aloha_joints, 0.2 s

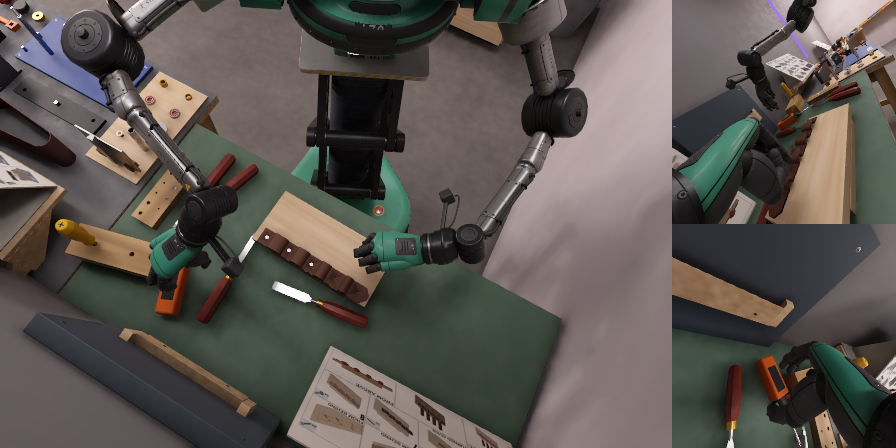R joints 64 57 -75 103 34 -93 101, 512 -327 957, 2 -5 -100, 57 -82 5, 56, tips 15 12 124, 23 82 126, 6 83 125, -10 40 67, -21 39 59. L joints 34 38 -48 91 110 -53 -73, 441 18 925, 3 -50 -86, -6 86 -50, 0, tips 21 -44 81, 18 -48 125, 6 -44 74, -10 -40 66, -22 -39 60. Torso joints 343. Base. Camera 663 -55 1732, -33 2 -94, -5 100 4
[0.591, 0.659, -0.829, 1.583, 1.918, -0.928, -1.282, 0.00, 0.021, -0.044, 0.081, 0.018, -0.048, 0.125, 0.006, -0.044, 0.074, -0.010, -0.040, 0.066, -0.022, -0.039, 0.060, 1.118, 0.993, -1.310, 1.797, 0.601, -1.623, 1.762, 0.58, 0.015, 0.012, 0.124, 0.023, 0.082, 0.126, 0.006, 0.083, 0.125, -0.010, 0.040, 0.067, -0.021, 0.039, 0.059, 0.343, 0.000, 0.000, 0.000]

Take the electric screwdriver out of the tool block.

[0.591, 0.659, -0.829, 1.583, 1.918, -0.928, -1.282, 0.00, 0.021, -0.044, 0.081, 0.017, -0.048, 0.124, 0.006, -0.044, 0.074, -0.009, -0.040, 0.066, -0.022, -0.039, 0.060, 1.111, 0.940, -1.292, 1.693, 0.597, -1.689, 1.851, 0.58, 0.015, 0.011, 0.124, 0.023, 0.082, 0.126, 0.006, 0.083, 0.125, -0.010, 0.040, 0.067, -0.021, 0.039, 0.059, 0.343, 0.000, 0.000, 0.000]
